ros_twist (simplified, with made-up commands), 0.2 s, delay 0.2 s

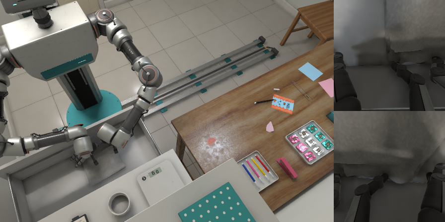R 464 -105 621, -29 -2 -96, 18 -98 -4, 83, tips 0 -11 145, 23 100 132, 0 89 139, -23 99 132. L 463 22 633, -29 1 -96, -12 -99 3, 95, tips 0 13 145, 23 -100 132, 0 -100 131, -23 -100 132. Base. Camera 1050 30 1857, -42 25 -87, 51 86 1

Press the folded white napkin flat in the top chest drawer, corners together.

right_twist: {linear: {x: -0.001, y: 0.000, z: -0.004}, angular: {x: 0.00, y: 0.00, z: 0.00}}
right_gripper: {position: 0.083}
right_thumb: {thumb_x: 0.000, thumb_y: 0.000, thumb_z: 0.000}
right_index: {index_x: 0.000, index_y: 0.000, index_z: 0.000}
right_middle: {middle_x: 0.000, middle_y: 0.000, middle_z: 0.000}
right_ring: {ring_x: 0.000, ring_y: 0.000, ring_z: 0.000}
left_twist: {linear: {x: 0.002, y: -0.001, z: -0.018}, angular: {x: 0.00, y: 0.00, z: 0.00}}
left_gripper: {position: 0.096}
left_thumb: {thumb_x: 0.000, thumb_y: 0.000, thumb_z: 0.000}
left_index: {index_x: 0.000, index_y: 0.000, index_z: 0.000}
left_middle: {middle_x: 0.000, middle_y: 0.000, middle_z: 0.000}
left_ring: {ring_x: 0.000, ring_y: 0.000, ring_z: 0.000}
cmd_vel: {linear: {x: 0.000, y: 0.000}, angular: {z: 0.00}}
